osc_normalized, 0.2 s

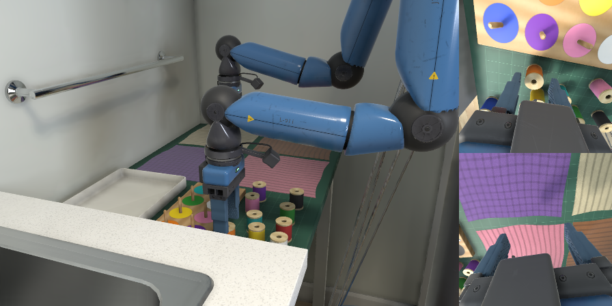R 487 -226 112, 0 0 -100, 0 -100 0, 94. L 375 215 56, 0 0 -100, -9 -100 0, 48. Base. Camera 180 846 437, 26 -90 -35, -96 -27 -3

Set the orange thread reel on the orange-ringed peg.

[0.000, 0.000, 0.000, 0.000, 0.000, 0.000, -1.00, -0.005, -0.001, -0.083, 0.000, 0.000, 0.000, -0.02, 0.000, 0.000, 0.000]
